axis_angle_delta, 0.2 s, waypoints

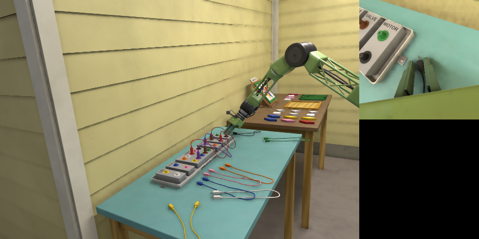R 1047 -167 831, 51 49 -70, 69 -72 0, 22. Base. Camera 361 1349 1400, 54 -80 -26, -84 -54 -8

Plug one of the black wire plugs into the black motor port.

position: 0.0 0.0 0.1; gripper: 0.0
base: 0.0 0.0 0.0
